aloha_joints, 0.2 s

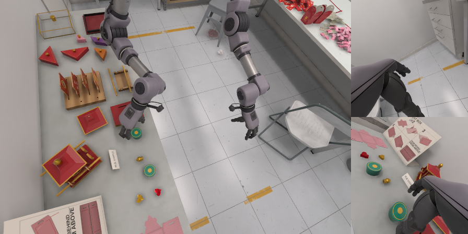R joints -16 23 105 -15 -83 84, 335 -482 881, 0 0 -100, 26 -97 0, 82, tips 15 -2 124, 25 95 125, 5 95 125, -11 40 66, -27 38 59. L joints 31 -16 45 155 41 -162, 609 -14 815, 0 0 -100, -100 0 0, 96, tips 15 12 123, 26 -105 124, 5 -106 125, -16 -106 122, -40 -102 103. Torso joints 568. Base. Camera 609 -538 1570, -29 32 -90, 58 81 10
[0.533, -0.282, 0.780, 2.703, 0.711, -2.833, 1.00, 0.015, 0.012, 0.123, 0.026, -0.105, 0.124, 0.005, -0.106, 0.125, -0.016, -0.106, 0.122, -0.040, -0.102, 0.103, -0.284, 0.397, 1.841, -0.263, -1.447, 1.463, 0.86, 0.015, -0.002, 0.124, 0.025, 0.095, 0.125, 0.005, 0.095, 0.125, -0.011, 0.040, 0.066, -0.027, 0.038, 0.059, 0.568, 0.000, 0.000, 0.000]

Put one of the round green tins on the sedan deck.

[0.533, -0.282, 0.778, 2.703, 0.709, -2.832, 1.00, 0.015, 0.012, 0.123, 0.026, -0.105, 0.124, 0.005, -0.106, 0.125, -0.016, -0.106, 0.122, -0.040, -0.102, 0.103, -0.274, 0.382, 1.795, -0.271, -1.413, 1.463, 0.86, 0.015, -0.002, 0.124, 0.025, 0.095, 0.125, 0.005, 0.095, 0.125, -0.012, 0.040, 0.065, -0.027, 0.038, 0.058, 0.568, 0.000, 0.000, 0.000]
